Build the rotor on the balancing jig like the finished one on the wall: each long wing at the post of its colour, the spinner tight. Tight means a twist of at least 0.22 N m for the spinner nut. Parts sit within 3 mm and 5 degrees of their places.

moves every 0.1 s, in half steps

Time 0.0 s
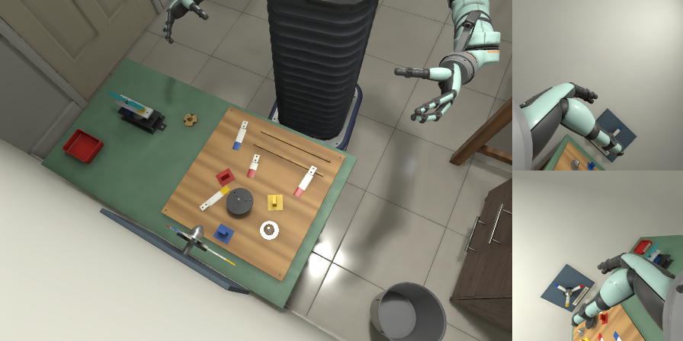C567 R439646404536495407408518464081t513490603i518589604m503590605e456665522 L552630338402488487485513598081t513510603i518411604m503411605e613665431

R500498500 L500498500
B502503499
L499496503 B508511496
B515521492
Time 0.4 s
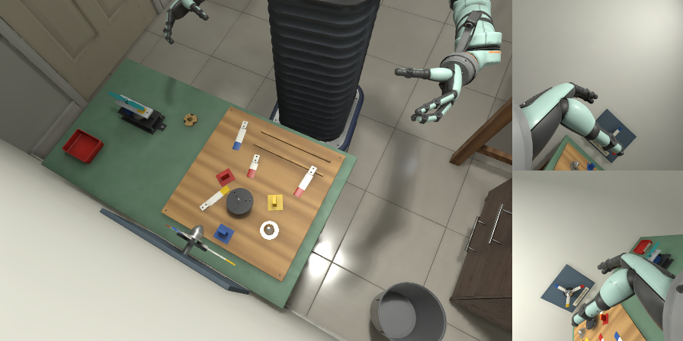C567 R440646403535495406408519465081t513490603i518589604m503590605e457665520 L552629336401489488486513598081t513510603i518411604m503411605e614665428

L507504489 B522531488
B528540484
R507498489 B532545482
B535548481
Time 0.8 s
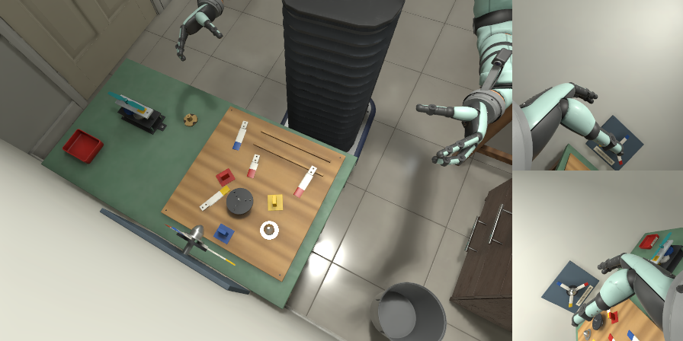C567 R450645387530495405407518470081t513490603i518589604m503590605e471665506 L559630314401488493491513599081t513510603i518411604m503411605e623665407

B535549481
B534548481
B531543483
B527537486
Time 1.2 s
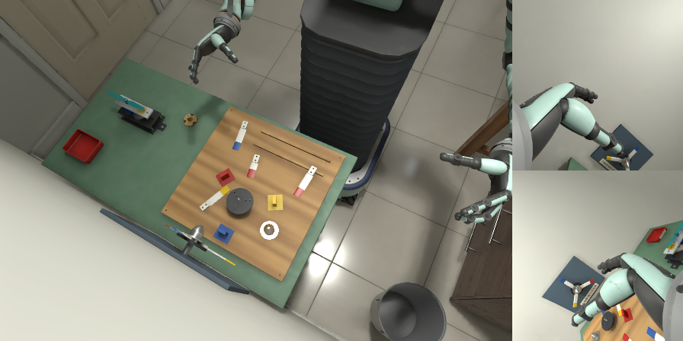C567 R459646370525496403405518475081t513490603i518589604m503590605e486665488 L563630291401488498497512599081t513510603i518411604m503411605e633665381

B520529489
B513519492
B506508497
hold
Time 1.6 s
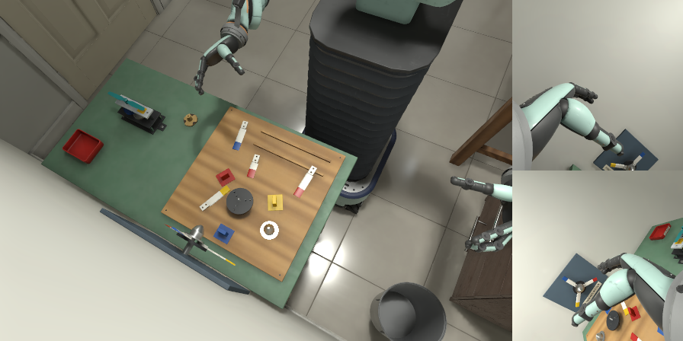C567 R461646364523496403405518477081t513490603i518589604m503590605e492665481 L564630284401488500499512599081t513510603i518411604m503411605e636665369

R495498510
hold
hold
hold
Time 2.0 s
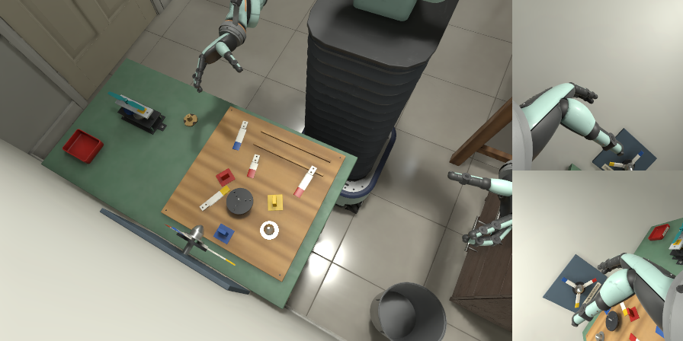C567 R461646365523495403405519476081t513490603i518589604m503590605e492665480 L564630285401488500499513599081t513510603i518411604m503411605e636665369

hold
hold
hold
hold
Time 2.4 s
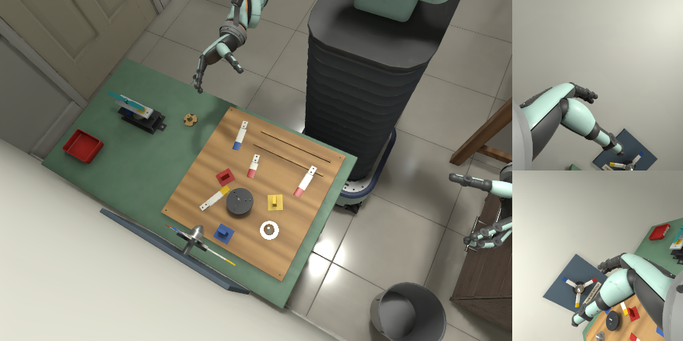C567 R461646365523495403405518476081t513490603i518589604m503590605e492665480 L564630285401488500499513599081t513510603i518411604m503411605e636665369

R499504503e511510496 L498504501e510502497
R500516500e523524491 L500516500e521506492
R501528497e526538489 L502528499e525516492
R502538499e526544489 L502538499e523526491
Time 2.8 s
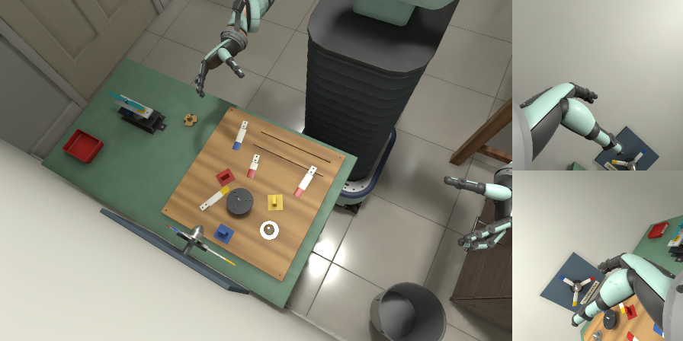C567 R461651365523495403405519476081t513490603i518589604m503590605e496669479 L564635285401488500499513599081t513510603i518411604m503411605e640667368

R500548500e527546491 L502548499e517534494
R498548501e523546491 L498550501e512536497
R498542501502500499500e516542492 L498542501502500499500e511534496
R499538503e513540494 L500536500e511534496
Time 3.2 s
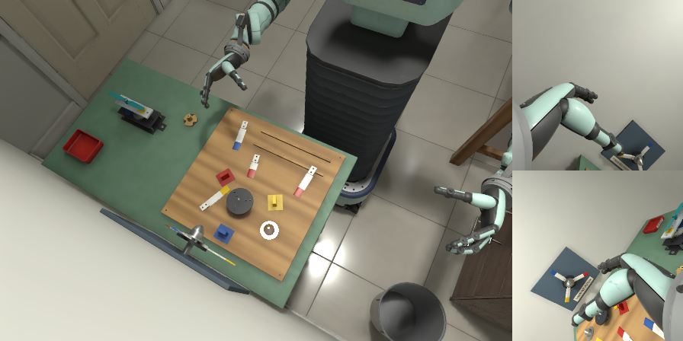C567 R461662364523496403405519477081t513490603i518589604m503590605e501679477 L564646284401489500499512599081t513510603i518411604m503411605e643675367

R501536502e511540496 L501536502e510534494
R500536500e510540494 L499536503e510536497
R500534500e509538495 L498532501e509534495
R499536503e510538497 L500534500e509534495
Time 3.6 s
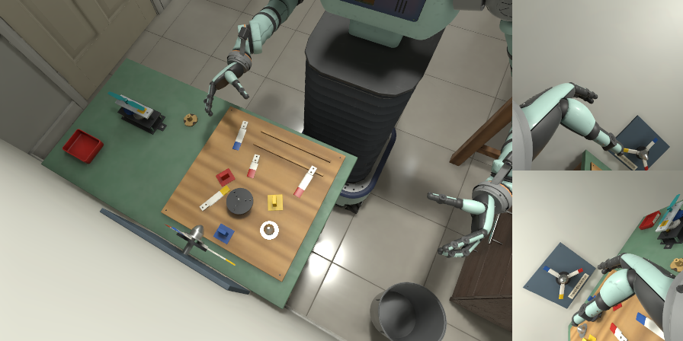C567 R461671364523496403405519477081t513490603i518589604m503590605e503688476 L564655284401489500498512599081t513510603i518411604m503411605e645682366

R499536503e510538497 L501536502e509536495
R500536500e509540495 L499536503e507538496
R500536500e509540495 L499536503e507538496
R499536503e511538496 L501536502e509536495
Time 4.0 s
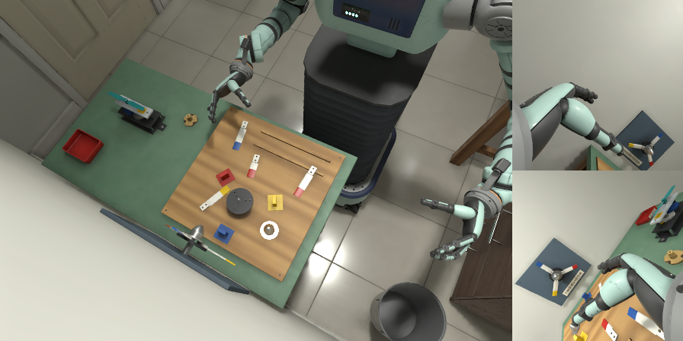C567 R461680364523496403405519477081t513490603i518589604m503590605e505697475 L564664284401489500498512599081t513510603i518411604m503411605e647690365

R499536503e511538496 L499534503e509536495
R501532502e509538495 L499530503498500501500e512532493
R501524502498500501500e501538497 L499520503e520524486
R499512503e496524500 L500506504e516512488
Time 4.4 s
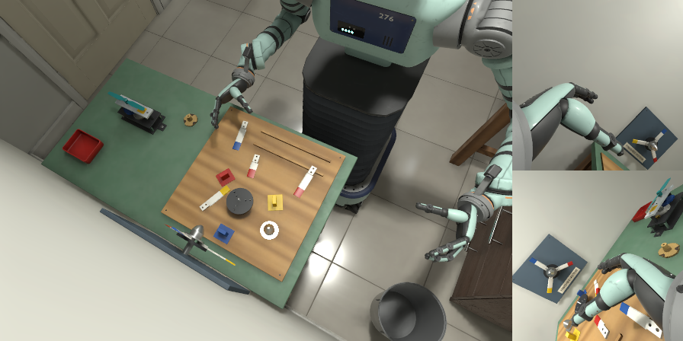C567 R461687364523496403405519477081t513490603i518589604m503590605e507706474 L564671284401489500498512599081t513510603i518411604m503411605e650697363

Le507502496
L500494504
hold
hold
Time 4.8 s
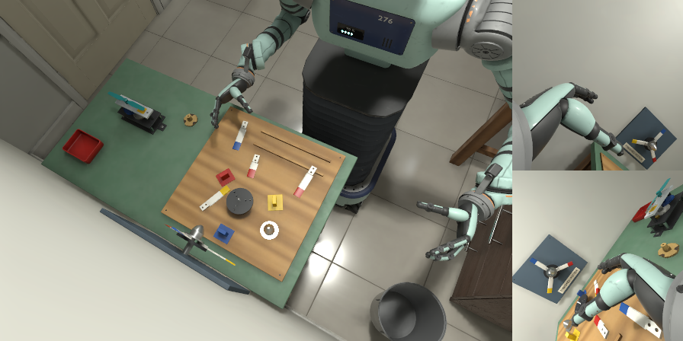C567 R461687365523496403405518477081t513490603i518589604m503590605e507706474 L564670285401488500498512599081t513510603i518411604m503411605e651697363

hold
hold
Ri498500500m500490501
Ri497500500m500463490
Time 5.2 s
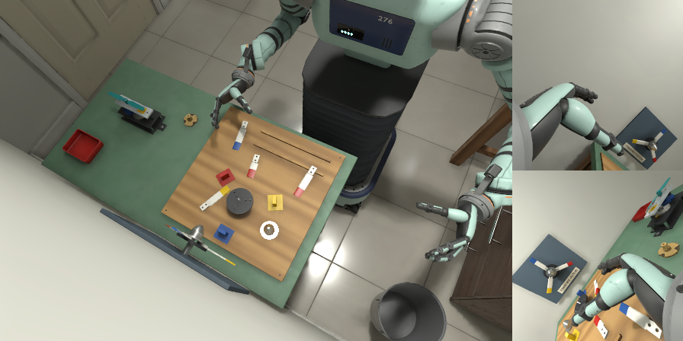C567 R461687364523496403405519477081t513490603i517589604m503584606e507706474 L564670284401488500499512599081t513510603i518411604m503411605e651697363

Ri496500500m501450470
Ri497500500m502462462
Rm502483470
Ri499500500
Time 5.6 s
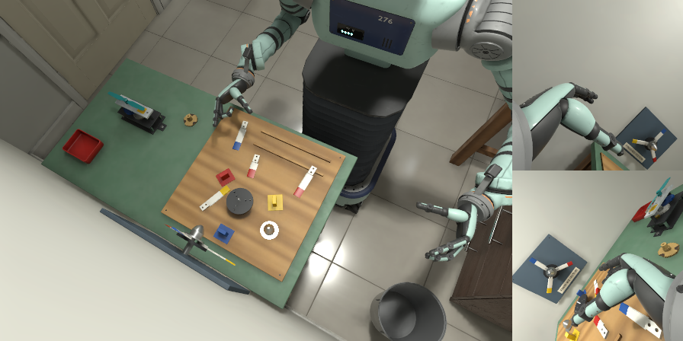C567 R461687364523496403405519477061t513490603i513589604m505538568e507706474 L564670284401488500499512599081t513510603i518411604m503411605e651697363

Rm500498494
Rm500499496
R499500503502500508500t500505501i500496501
R500500504509500530500t500509500i500491499
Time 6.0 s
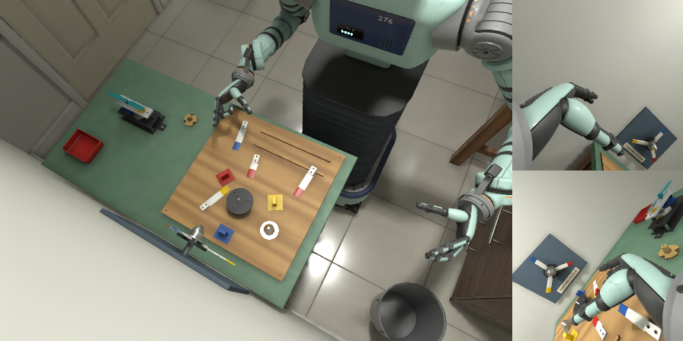C567 R461687364523499403404513477057t513492604i513586605m505536563e506706474 L564670284401488500499512599081t513510603i518411604m503411605e651697363

R502502508515498552500t500511496i500489496
R503504510520494568500t500513489i500487488
R503506510523488577500t500512487i500489488
R503506510524482579500t500511490i500490491
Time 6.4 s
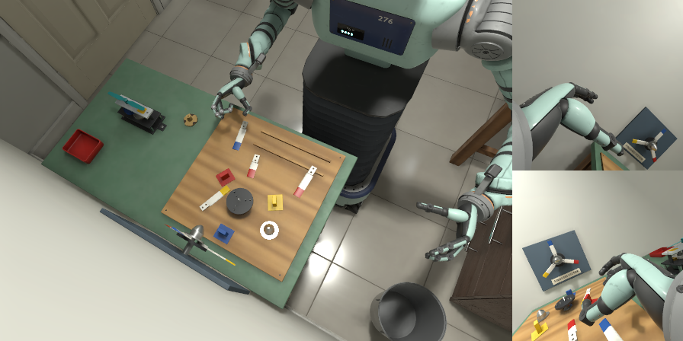C567 R461689366523527406411466469032t513508594i513569593m505536563e498703481 L564670284401488500499512599081t513510603i518411604m503411605e651697363

R503506510524476579500t501511495i501490497
R504506507525470576500i501494499
R504504507526464573500t500505499i500496499m500500499
R504504507527458568500t500499500i500499500
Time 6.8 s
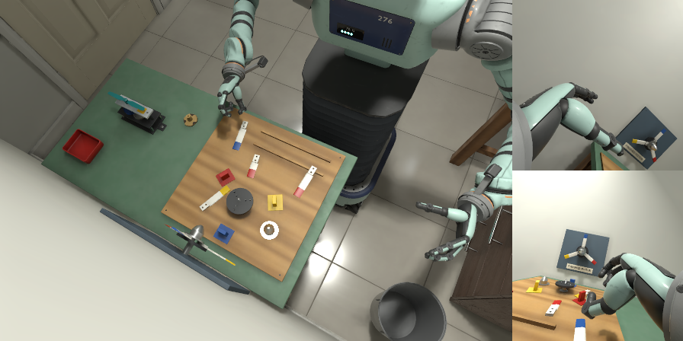C567 R462692368519557420453434441019t514517590i514562591m505536562e472690489 L564670285401488500499512599081t513510603i518411604m503411605e651697363

R504506507528454565500t500501500i500498500
R504508507528450562500
R506506506531444559500
R508506505530440554500t500506498i501492498m500500499
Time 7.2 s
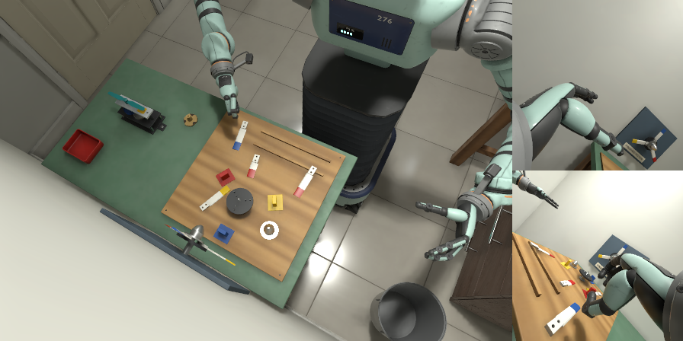C567 R463695370515581443513441420018t514518590i514560591m505536562e441658484 L564670285401488500498512599081t513510603i518411604m503411605e651697363

R508506505526448543500t500501500i500499500m500500501
R505504504520464525500t500503499i500497499m500501500
R502500503514476515500t500499501i499504501m500500501
R502500503510480513500
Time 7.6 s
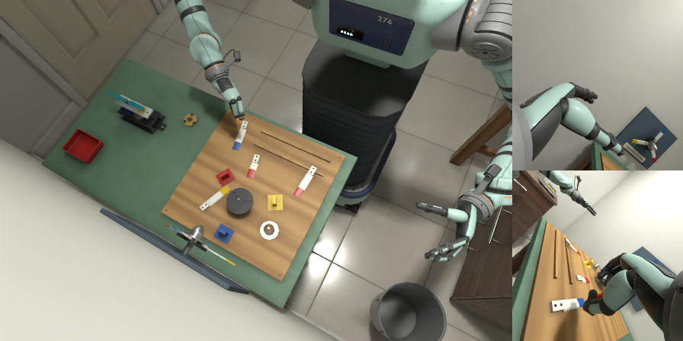C567 R464697370511590457545457421015t514521590i514558591m505537562e430633469 L564670284401488500498512599081t513510603i518411604m503411605e651697363

R502500503509480511500
R502500503511480510500t500499500
R502500503511482510500
R503500505512476512500
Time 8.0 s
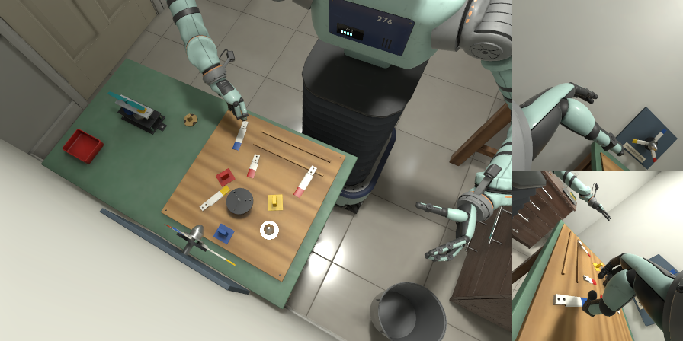C567 R464698371509593466559467426016t514520590i514560591m505536563e428624460 L564670284401489500498512599081t513510603i518411604m503411605e651697363

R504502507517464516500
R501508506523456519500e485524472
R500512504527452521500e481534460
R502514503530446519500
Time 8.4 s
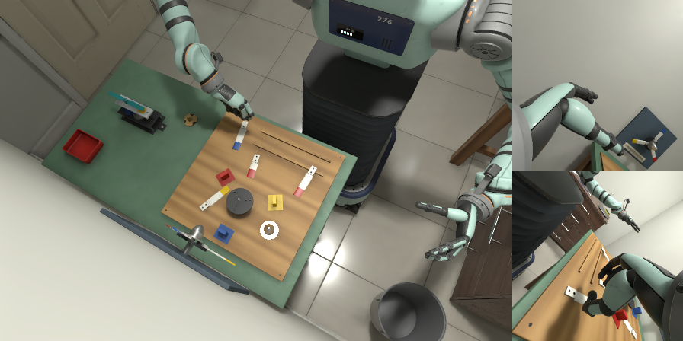C567 R464701373504599485585489448016t514519590i514560591m505536563e425627454 L564670285401489500498512599081t513510603i518411604m503411605e651697363

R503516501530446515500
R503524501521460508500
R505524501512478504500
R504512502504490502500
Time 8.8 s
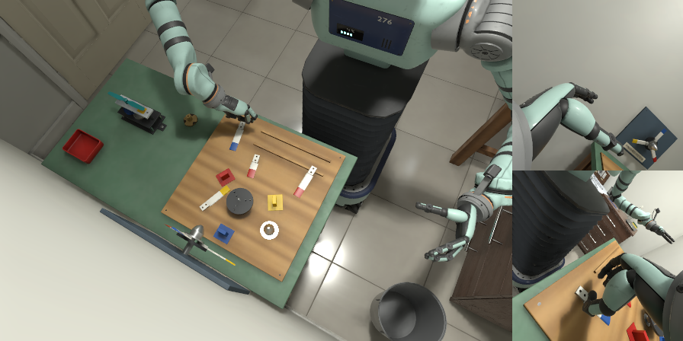C567 R464706373501600500595500470016t514519590i514560591m505536563e422635443 L564670284401489500499512599081t513510603i518411604m503411605e651697363

hold
hold
R503496501500500500500
R502488499
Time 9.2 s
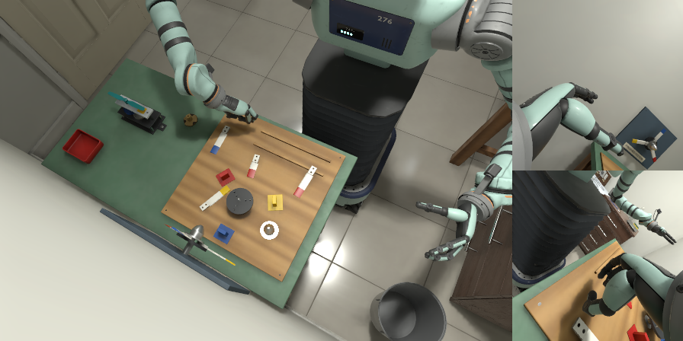C567 R464706373500600500596500470016t514519590i514560591m505536563e422635442 L564670285401489500499512599081t513510603i518411604m503411605e651697363

R500464500
R501436502
R502414503
R501410502
